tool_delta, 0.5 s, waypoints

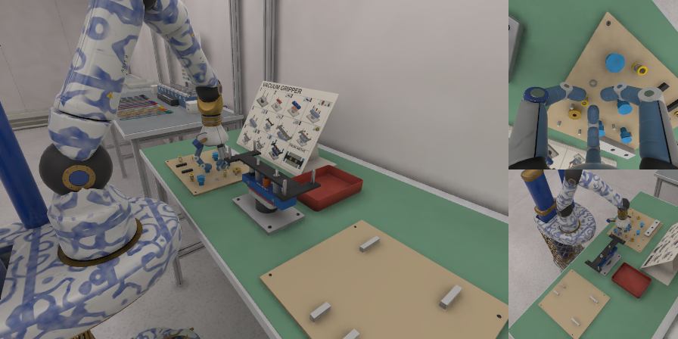R -130 369 763, 0 100 0, -62 1 78, 24, tips 0 -20 132, 17 10 132, -17 10 132. Base. Camera 1269, -1 44 90, 100 1 0

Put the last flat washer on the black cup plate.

R500499544500500500494t500503500i498498500m502499500 B500500500
